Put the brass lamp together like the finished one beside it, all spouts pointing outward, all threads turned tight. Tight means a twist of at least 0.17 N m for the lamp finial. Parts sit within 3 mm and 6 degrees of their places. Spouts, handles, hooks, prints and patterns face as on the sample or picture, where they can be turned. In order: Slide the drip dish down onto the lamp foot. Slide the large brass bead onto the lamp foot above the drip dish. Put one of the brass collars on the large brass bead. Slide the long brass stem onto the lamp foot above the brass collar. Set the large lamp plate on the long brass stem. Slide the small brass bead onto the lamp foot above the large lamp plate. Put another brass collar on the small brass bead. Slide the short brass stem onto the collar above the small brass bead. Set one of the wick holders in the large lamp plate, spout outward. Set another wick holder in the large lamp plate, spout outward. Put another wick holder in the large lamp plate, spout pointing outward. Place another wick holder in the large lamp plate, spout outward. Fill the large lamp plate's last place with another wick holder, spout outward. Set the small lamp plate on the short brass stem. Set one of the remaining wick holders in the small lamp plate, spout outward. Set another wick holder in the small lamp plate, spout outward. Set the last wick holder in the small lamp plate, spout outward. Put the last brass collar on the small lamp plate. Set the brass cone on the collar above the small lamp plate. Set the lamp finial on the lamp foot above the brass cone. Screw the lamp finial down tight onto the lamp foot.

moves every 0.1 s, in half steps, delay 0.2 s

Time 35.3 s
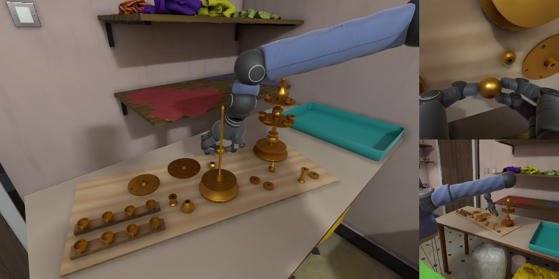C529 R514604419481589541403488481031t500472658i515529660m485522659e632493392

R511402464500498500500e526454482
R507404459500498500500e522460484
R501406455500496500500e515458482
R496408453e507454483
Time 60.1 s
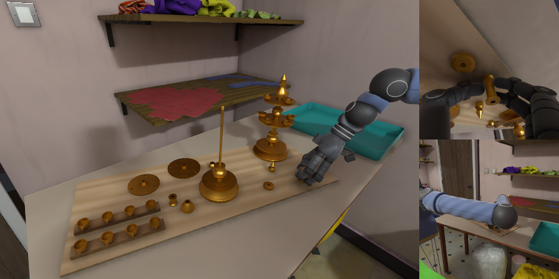C529 R581614390452588496471480407012t500481659i515516660m485515660e719526345

Rt500499500i500501500m500495500
Rt500500499i500499500m500501500
Rt500504497i500495498m500499498
Rt500509495i500492496m500496497
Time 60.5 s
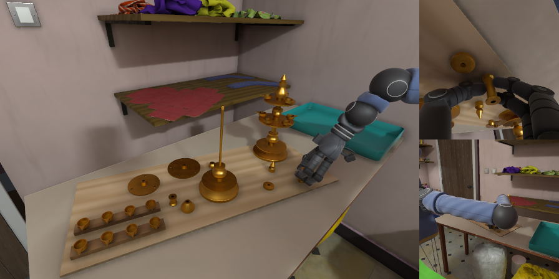C529 R581614390452588496471480407007t500483659i515516660m485509660e719526345

Rt500511494i500490495m500493496
R499492496
R499480496t500510494i500489495m500496498
R499472498t500509495m500499500
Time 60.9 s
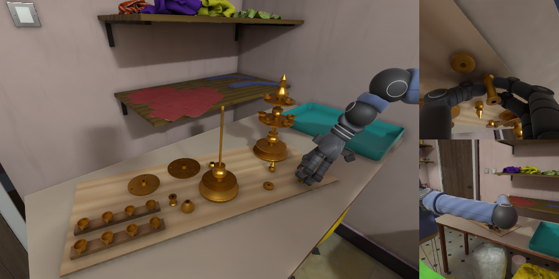C529 R581614390452588496471480407003t500485658i515515660m485506657e719526345

R499468498t500507496i500490496m500501501
R499474498t500508496
R499486498t500509495i500489495m500499500
Rt500510494i500488494
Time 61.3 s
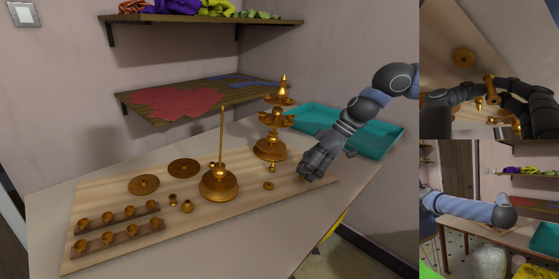C529 R581608390452587496471480407002t500485659i515515661m485505657e719525345

Rm500498499
Rt500511494i500486493m500497499
R494484496
R485460495
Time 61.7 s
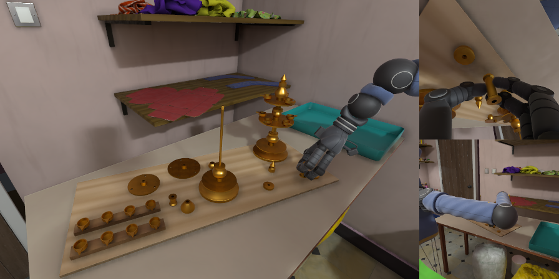C529 R581608390452588496471480407002t500485659i515515661m485504657e719525345

R468440492500496500500
R443430489499492498500e464458542
R424426484499488498500e449440554
R420426484500486500500i500485492m500500501e444440552
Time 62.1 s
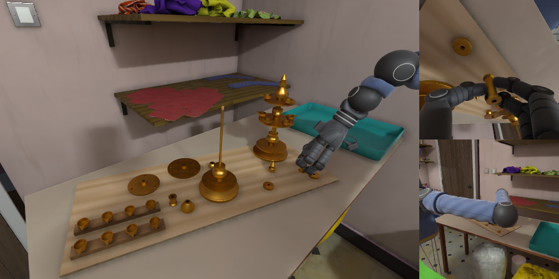C529 R576599389452587495473480406001t500486659i515516661m485503657e714520351

R422428483500486500500e443444548
R424424484500486500500e440442545
R425422486500484500500
R425420486499484503500
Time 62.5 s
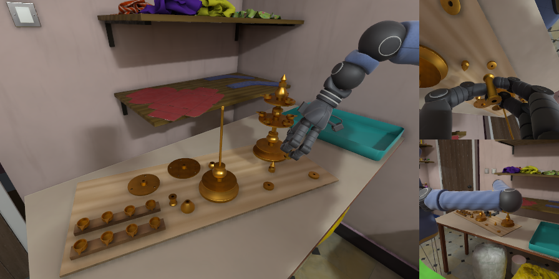C529 R559583386453588491482480404001t500486659i515516661m485503658e700506362

R425422486499484503500
R425424486500482500500e433442532
R421428486500482500500e426438531
R418428485500486500500e427444526
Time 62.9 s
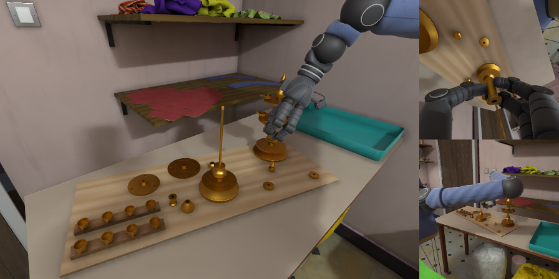C529 R543567384454588484494479402001t500486659i515516661m485503658e685492371

R423426485500486500500e431450522
R427424486501486502500e431450516
R431422484501488502500e436450512
R437424484500492500500e441454508
